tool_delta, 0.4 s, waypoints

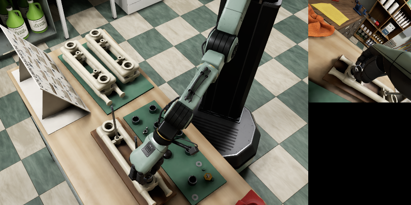R -22 1024 481, -2 100 3, -82 0 -58, 23, tips 20 35 149, 31 77 150, 8 76 150, -14 52 68. Base. Camera 1126, 0 79 61, 100 0 0

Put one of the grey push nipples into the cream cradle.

R500498504500500500485t500518495i499492498m500490496r500500500 B500500500
